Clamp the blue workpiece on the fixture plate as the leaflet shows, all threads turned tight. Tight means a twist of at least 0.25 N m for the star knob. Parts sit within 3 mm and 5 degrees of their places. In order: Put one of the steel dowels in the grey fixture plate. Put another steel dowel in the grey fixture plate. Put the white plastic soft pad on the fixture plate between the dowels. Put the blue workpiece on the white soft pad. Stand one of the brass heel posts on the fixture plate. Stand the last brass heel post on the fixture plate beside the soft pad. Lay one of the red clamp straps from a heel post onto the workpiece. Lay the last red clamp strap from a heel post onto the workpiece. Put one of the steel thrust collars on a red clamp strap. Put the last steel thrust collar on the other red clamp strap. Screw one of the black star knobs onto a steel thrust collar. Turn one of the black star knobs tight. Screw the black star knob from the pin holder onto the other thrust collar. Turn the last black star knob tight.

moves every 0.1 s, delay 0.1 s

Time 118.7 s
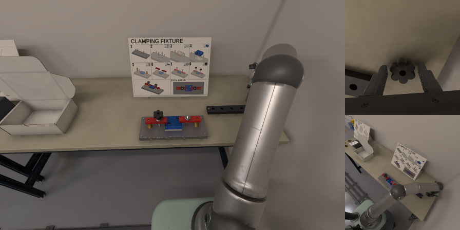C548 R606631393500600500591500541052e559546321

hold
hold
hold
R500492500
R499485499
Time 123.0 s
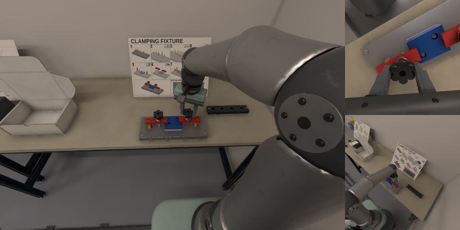C548 R514610348500600500406500535039e533517266

R500502500500553500500
R500502500500553500500
R500502500500554500500
R500502500500554500500
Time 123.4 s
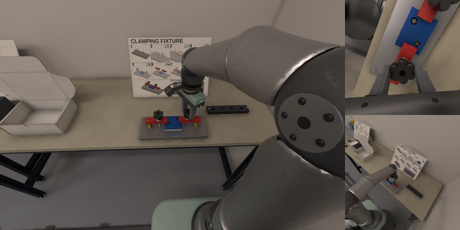C548 R514610348500600500455500589039e533517266

R500502500500554500500
R500502500500554500500
R500502500500554500500
R500502500500553500500
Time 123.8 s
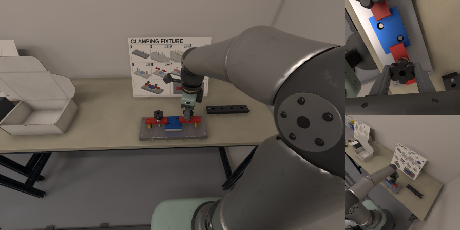C548 R514610348500600500534500594039e533518266

R500502500500553500500
R500502499500554500500
R500502499500554500500
R500502499500554500500
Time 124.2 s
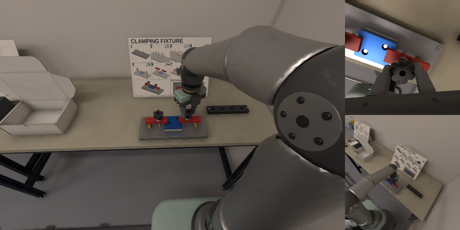C548 R514610348500600500592500540039e533518266

R500502499500554500500
R500502499500554500500
R500502499500554500500
R500502499500553500500
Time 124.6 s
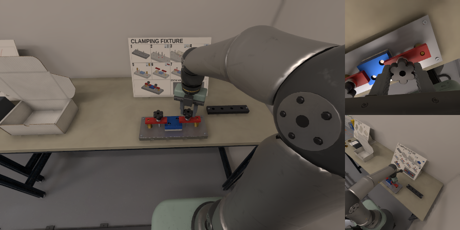C548 R514610348500600500592500461039e533518267

R500502499500553500500
R500502499500554500500
R500502500500554500500
R500502500500554500500
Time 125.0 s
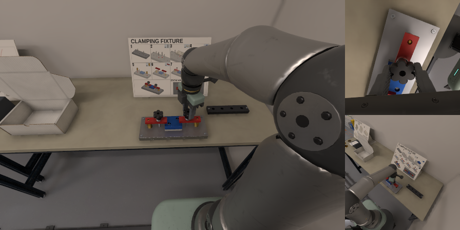C548 R514610348500600500535500406039e533518266

R500502500500554500500
R499502500500554500500
R500502500500554500500
R500502500500550500500
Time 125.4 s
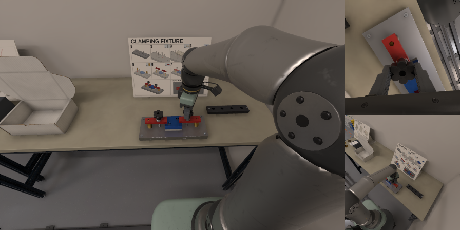C548 R514610348500600500456500410039e533518267

R500502500500531500500
R500502500500511500500
hold
hold
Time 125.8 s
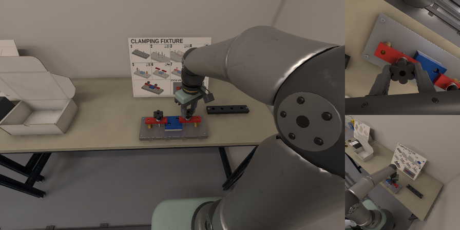C548 R514610348500600500420500440039e533518266

R500502500500501500512
hold
R500502500500500500500
R500500500
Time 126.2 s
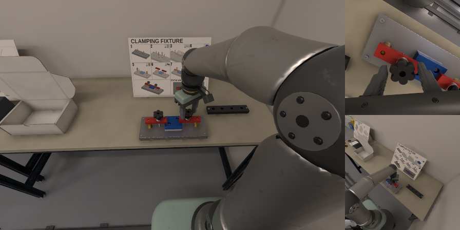C548 R514610348500600500419500441051e533518266

R500500500500488500500
R500500500500467500500
R500500500500452500500
R500499500500448500500
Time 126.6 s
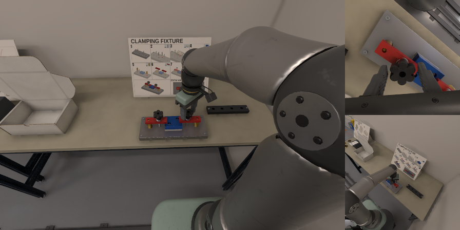C548 R514611348500600500435500424051e533518267

R500499500500448500500
R500500500500447500500
R500500500500447500500
R500500500500448500500
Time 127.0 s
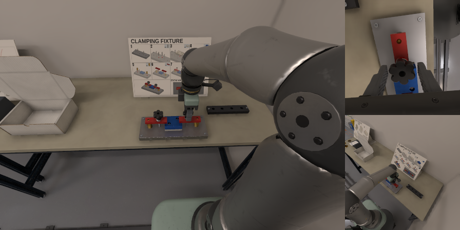C548 R514610348500600500510500401051e533518266

R500500500500448500500
R500500500500448500500
R500500500500447500500
R500500500500447500500
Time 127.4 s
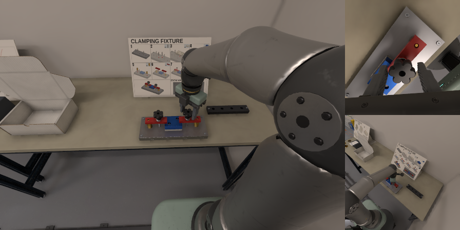C548 R514610348500600500579500438051e533518266

R500500500500448500500
R500500500500448500500
R500500500500448500500
R500499500500448500500
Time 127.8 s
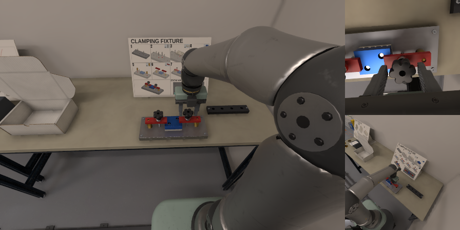C548 R514610348500600500599500514051e533518266

R500499500500447499500
R500500500500447499500
R500500500500448500500
R500500500500448500500
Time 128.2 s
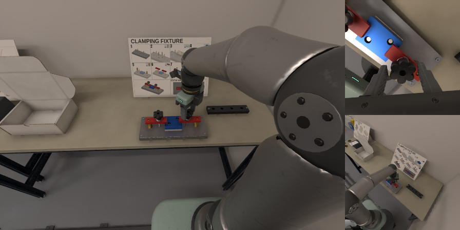C548 R514610348501600500558500581051e533518266

R500500500500447500500
R500500500500447500500
R500500500500448500500
R500500500500448500500
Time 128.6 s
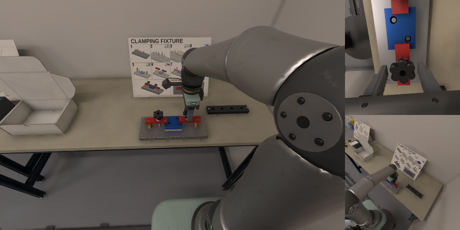C548 R514610348500600500482500598051e533518266

R500500500500448500500
R500499500500448500500
R500499500500459500500
R500500500500481500500
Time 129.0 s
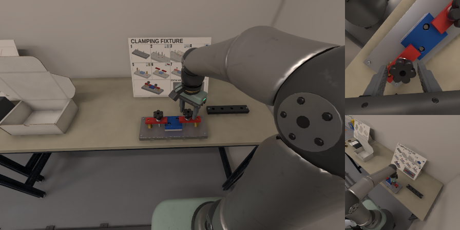C548 R514610348500600500423500563051e533518266

hold
R500500500500500500500
R500500500500500500478
hold
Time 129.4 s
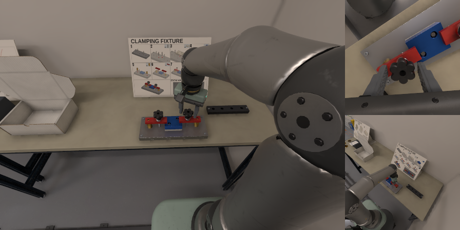C548 R514610348500600500409500540051e533518266

hold
hold
R500500500500512500500
R500500500500533500500
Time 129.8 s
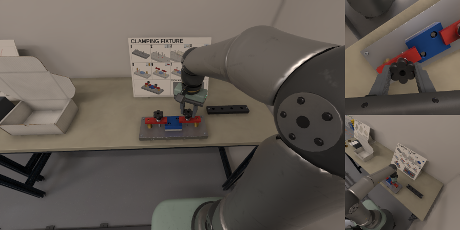C548 R514610348500600500408500540039e533518266

R500500500500548500500
R500500500500552500500
R500500500500553500500
R500500500500553500500
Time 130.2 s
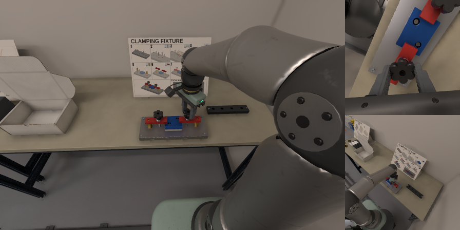C548 R514610348500600500450500587039e533518266

R500500500500553500500
R500500500500552500500
R500500500500552500500
R500500500500553500500
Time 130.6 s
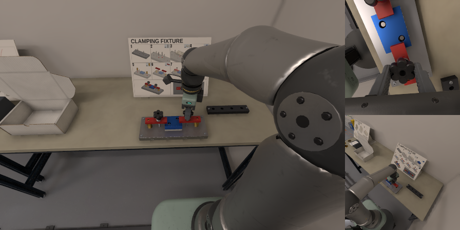C548 R514610348500600500519500598039e533518266

R500500500500553500500
R500500500500552500500
R500500500500552500500
R500500500500553500500
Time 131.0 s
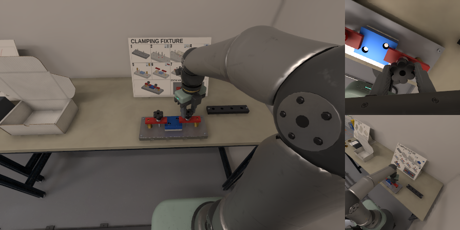C548 R514610348500600500589500546039e533518266

R500500500500553500500
R500500500500552500500
R500500500500552500500
R500500500500553500500
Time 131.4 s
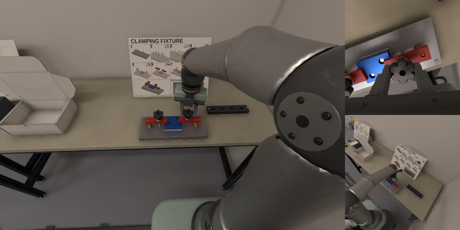C548 R514610348500600500595500468039e533518266

R500500500500553500500
R500500500500552500500
R500500500500552500500
R500500500500553500500
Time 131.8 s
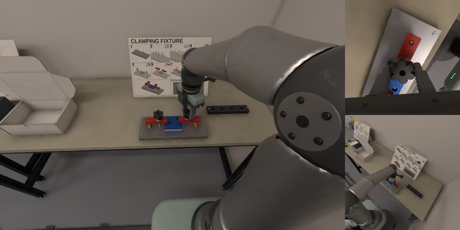C548 R514610348500600500543500410039e533518266

R500500500500553500500
R500500500500553500500
R500500500500552500500
R500500500500552500500
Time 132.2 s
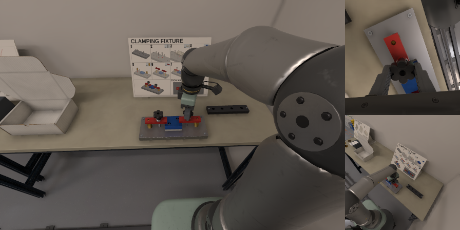C548 R514610348500600500464500407039e533518266

R500500500500541500500
R500500500500519500500
hold
hold
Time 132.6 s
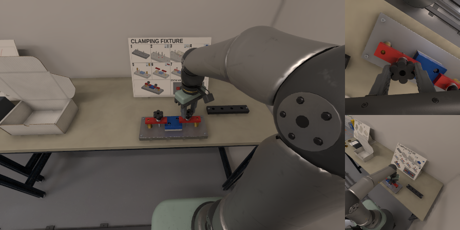C548 R514610348500600500420500440039e533518266

R500500500500500500512
hold
hold
hold
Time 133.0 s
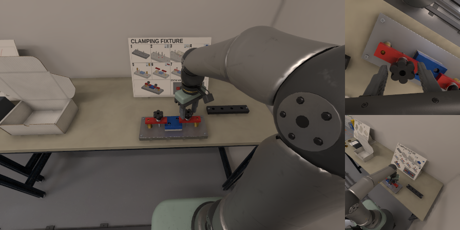C548 R514610348500600500419500441051e533518266

R500500500500497501500
R500500500500478500500
R500500500500458500500
R499500500500449500500
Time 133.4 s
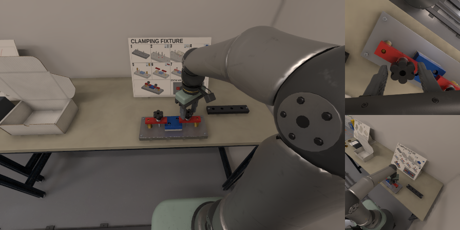C548 R514610348500600500429500430051e533518266

R500500500500448500500
R500500500500447500500
R500500500500447500500
R500500500500448500500
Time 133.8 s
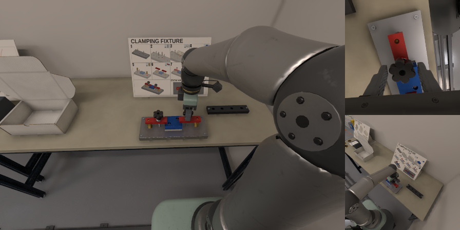C548 R514610348500600500500500400051e533518266

R500500500500448500500
R500500500500448500500
R500500500500447500500
R500500500500447500500
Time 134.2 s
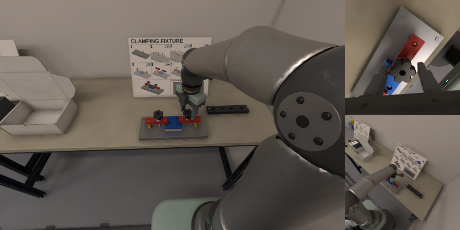C548 R514610348500600500572500430051e533518266

R500500500500448500500
R500500500500448500500
R500500500500447500500
R500500500500448499500
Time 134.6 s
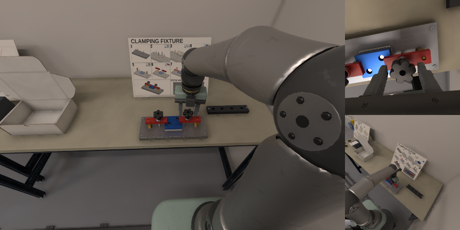C548 R514610348500600500600500494051e533518266

R500500500500448499500
R500500500500447500500
R500501500500447500500
R500500500500448500500
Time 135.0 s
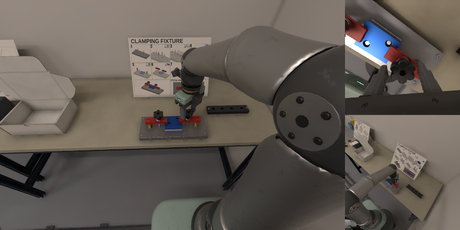C548 R514610348500600500574500568051e533518266

R500500500500448500500
R500500500500448500500
R500500500500448500500
R500500500500447500500
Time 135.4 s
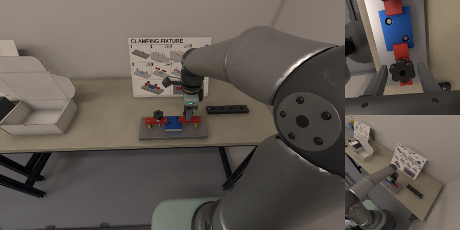C548 R514610348500600500492500600051e533518266

R500500500500447500500
R500500500500448500500
R500500500500452500500
R500500500500470500500
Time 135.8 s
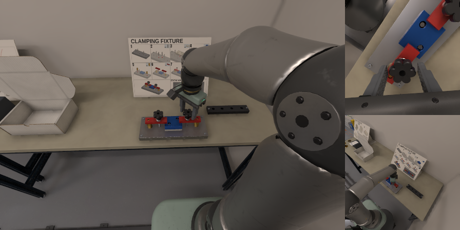C548 R514610348500600500423500563051e533518267

R500500500500489500500
hold
R500500500500501500478
hold
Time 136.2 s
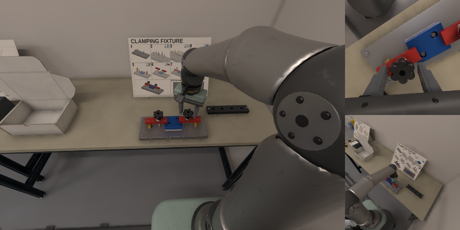C548 R514610348500600500408500540051e533518267

hold
hold
R500500500500503500500
R500500500500522500500
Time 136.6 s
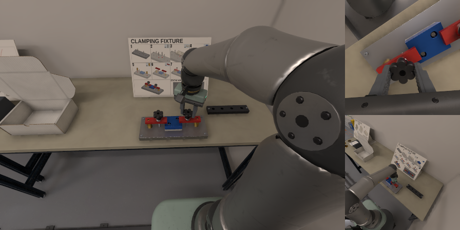C548 R514610348500600500409500541039e533518267

R500500500500543500500
R500500500500551500500
R500500500500552500500
R500500500500552500500
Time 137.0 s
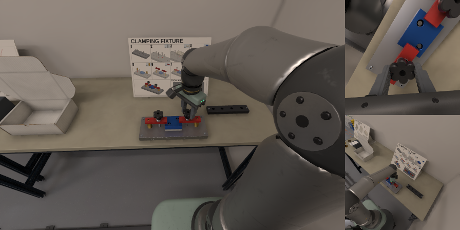C548 R514610348500600500442500581039e533518266

R500500500500552500500
R500500500500553500500
R500500500500553500500
R500500500500552500500
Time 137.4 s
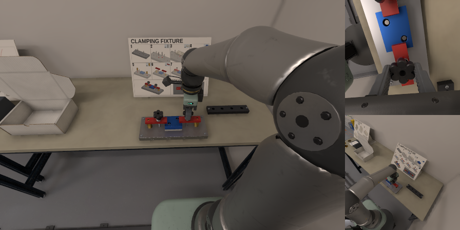C548 R514610348500600500519500598039e533518266

R500500500500552500500
R500500500500553500500
R500500500500553500500
R500500500500553500500
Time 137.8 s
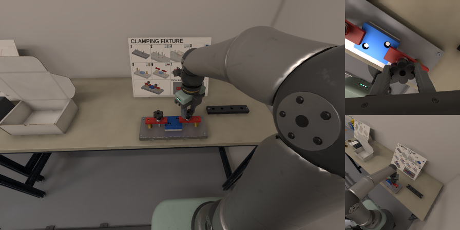C548 R514610348500600500584500555039e533518267

R500500500500552500500
R500500500500552500500
R500500500500553500500
R500500500500553500500
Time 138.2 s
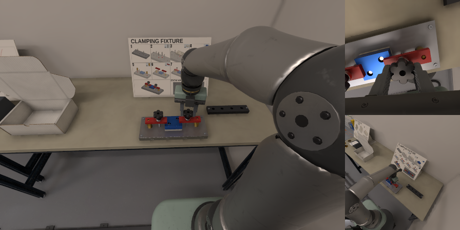C548 R514610348500600500597500478039e533518267

R500500500500553500500
R500500500500552500500
R500500500500552500500
R500500500500553500500
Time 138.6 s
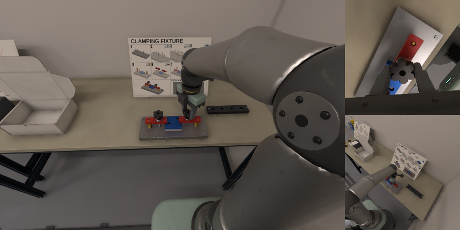C548 R514610348500600500551500414039e533518267

R500500500500553500500
R500500500500552500500
R500500500500552500500
R500500500500553500500
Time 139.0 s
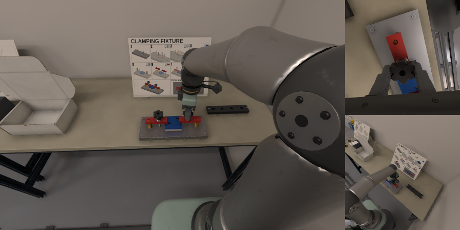C548 R514610348500600500474500404039e533518267

R500500500500549500500
R500500500500530500500
R500500500500510500500
hold
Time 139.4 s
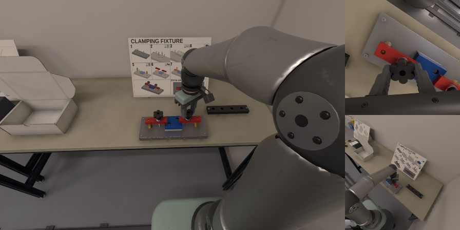C548 R514610348500600500420500440039e532518267

hold
R500500500500500500512
hold
hold
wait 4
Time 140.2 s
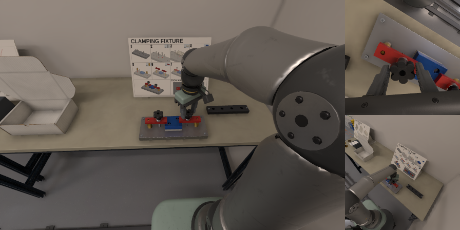C548 R514610348500600500419500441051e532518267

hold
R500500500500488500500
R500500500500467500500
R500500500500453500500
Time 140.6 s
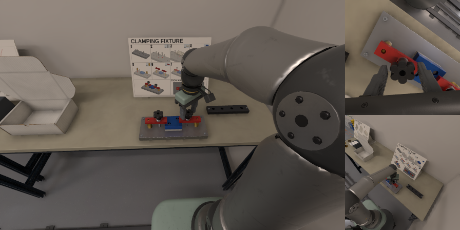C548 R514610348500600500429500430051e532518267

R500500500500448500500
R500500500500447500500
R500500500500447500500
R500500500500448500500
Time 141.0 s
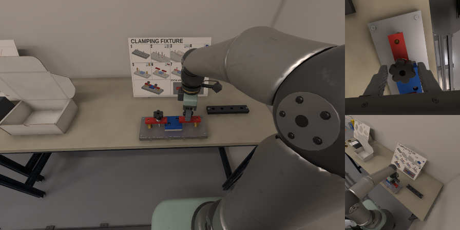C548 R514610348500600500500500400051e532518267

R500500500500448500500
R500500500500447500500
R500500500500447500500
R500500500500448500500
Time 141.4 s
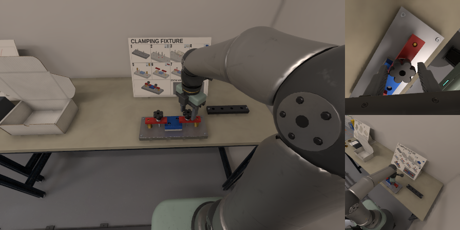C548 R514610348500600500572500431051e533518266

R500500500500448500500
R500500500500448500500
R500500500500447499500
R500500500500447499500
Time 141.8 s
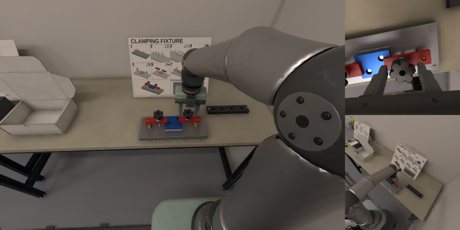C548 R514610348500600500600500504051e533518266

R500500500500448500500
R500500500500448500500
R500500500500447500500
R500500500500448500500
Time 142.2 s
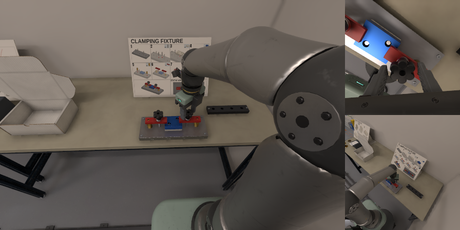C548 R514610348500600500566500575051e533518266

R500500500500448500500
R500500500500447500500
R500500500500448500500
R500500500500448500500
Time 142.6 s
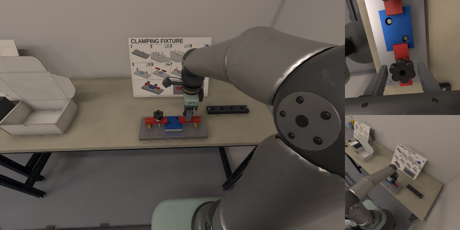C548 R514610348500600500492500600051e533518267

R500500500501448500500
R500500500501448500500
R500500500500447499500
R500500500500459499500
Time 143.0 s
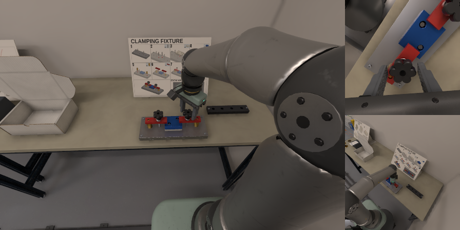C548 R514610348500600500423500564051e533518266

R500500500500481500500
hold
hold
R500500500500500500478
